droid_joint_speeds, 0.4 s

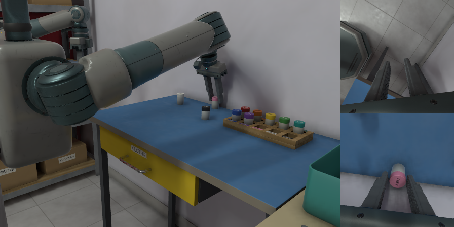R joints 108 5 -115 60 103 -68 52, 811 -18 823, 31 0 -95, -1 100 -1, 41. L joints 119 77 -94 123 109 -106 -2, 422 432 907, 0 0 -100, 77 64 0, 30. Torso joints 486. Base. Camera -170 -836 1155, 63 72 -30, 75 -66 1

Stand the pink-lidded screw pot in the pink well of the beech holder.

[0.00, 0.00, 0.00, -0.01, 0.00, -0.01, -0.01, 0.74, 0.00, 0.00, 0.00, 0.00, 0.00, 0.00, 0.00, 0.77, 0.000, 0.000, 0.000, 0.000]
